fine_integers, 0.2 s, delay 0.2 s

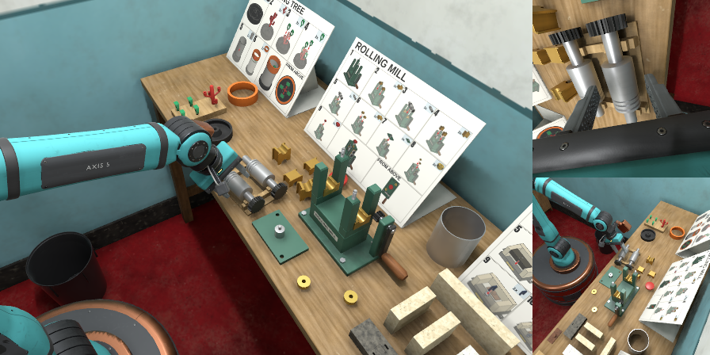R 588 15 59, 47 -2 -88, -88 3 -47, 60. Camera 226 -553 800, 43 53 -73, 77 -64 0
58826,1523,5893,-19206,19806,-4958,6002

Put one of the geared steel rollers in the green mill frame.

60185,1440,3368,-19203,19804,-4966,6002
